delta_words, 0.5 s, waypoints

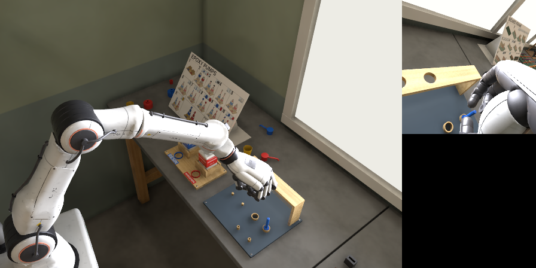R 176 983 758, 6 100 -2, 96 -6 -27, 9, tips 24 45 154, 25 89 157, 9 62 105, -14 57 94, -31 56 84. Base. Camera 1942, -1 68 73, 100 1 0

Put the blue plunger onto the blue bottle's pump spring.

R right 48 down 40 near 70 cw 7 tipright 1 close 1t500500500i500500500m500500500r500500499l501500500 B500500500
